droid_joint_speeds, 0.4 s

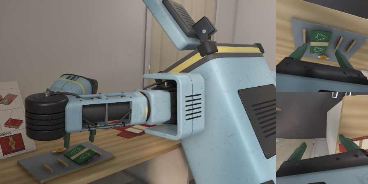R joints 130 62 -89 114 -83 96 -143, 464 -312 131, 0 -1 -100, -26 97 -1, 110. L joints 116 83 -81 135 83 -87 54, 393 357 83, 17 1 -98, -4 100 0, 94. Torso joints 343. Base. Camera -446 826 450, 74 -65 -18, -66 -75 4

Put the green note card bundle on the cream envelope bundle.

[0.00, 0.00, 0.00, 0.00, 0.00, 0.00, 0.00, 0.00, -0.07, 0.01, -0.01, -0.20, 0.22, 0.15, -0.17, 0.18, 0.000, 0.000, 0.000, 0.000]
